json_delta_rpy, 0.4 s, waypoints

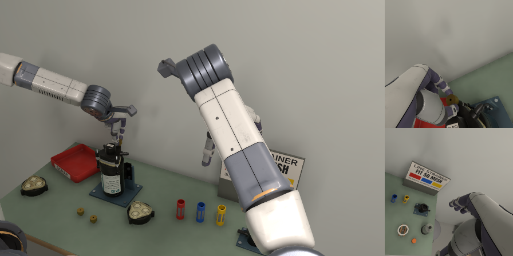R 513 -215 474, 0 0 -100, 100 0 0, 96, tips 15 -12 123, 21 106 124, 4 106 125, -13 107 122, -28 104 102. L 620 285 207, 0 -1 -100, -87 -50 1, 7, tips 15 -32 124, 16 -62 125, 7 -45 62, -10 -43 55, -22 -41 51. Camera 13 -544 875, 66 55 -52, 67 -74 6

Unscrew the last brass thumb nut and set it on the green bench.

{"right": {"position": {"x": 0.7, "y": 0.3, "z": -0.6}, "rotation": {"roll": 0.1, "pitch": 0.0, "yaw": 0.1}}, "left": {"position": {"x": 0.1, "y": -0.3, "z": -0.8}, "rotation": {"roll": 0.7, "pitch": 0.1, "yaw": 56.0}, "grip": 0.00, "thumb": {"thumb_x": 3.9, "thumb_y": -18.3, "thumb_z": -6.2}, "index": {"index_x": 2.6, "index_y": 15.8, "index_z": -6.0}, "middle": {"middle_x": 0.0, "middle_y": 0.3, "middle_z": 0.7}, "ring": {"ring_x": -0.1, "ring_y": -0.3, "ring_z": -0.2}, "little": {"little_x": 0.5, "little_y": 0.4, "little_z": 0.5}}}
